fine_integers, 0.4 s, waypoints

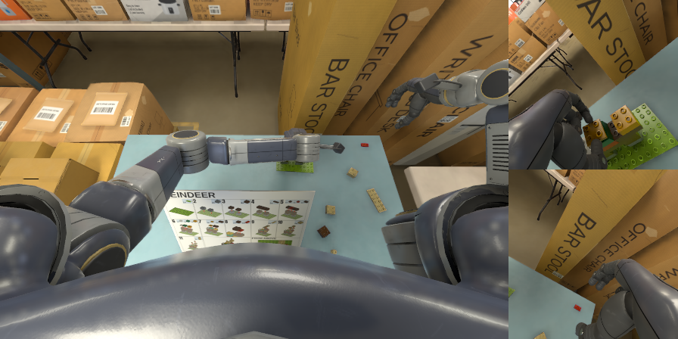R 444 -400 1102, 0 1 -100, 100 -7 0, 60, tips 15 9 124, 24 84 125, 6 85 126, -10 40 66, -21 39 60. L 453 -163 889, 1 -1 -100, -100 7 -1, 16, tips 17 -25 107, 17 -67 108, 6 -45 63, -10 -43 56, -22 -42 50. Base. Head 0 66. Camera 93 -3 1508, 41 0 -91, 0 -100 0
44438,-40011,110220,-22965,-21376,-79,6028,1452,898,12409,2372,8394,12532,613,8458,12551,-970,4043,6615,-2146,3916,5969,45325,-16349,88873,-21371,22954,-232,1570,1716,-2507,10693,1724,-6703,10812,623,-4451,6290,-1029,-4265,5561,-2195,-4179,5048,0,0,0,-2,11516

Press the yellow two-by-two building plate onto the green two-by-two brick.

44447,-40015,110233,-22974,-21381,-68,6043,1458,907,12411,2369,8413,12533,609,8464,12546,-973,4057,6620,-2080,3954,5924,45217,-16322,88490,-21364,22950,-203,33,1762,-3007,10425,1844,-5967,10531,625,-4457,6288,-1068,-4213,5617,-2126,-4099,5114,4,1,1,-4,11512
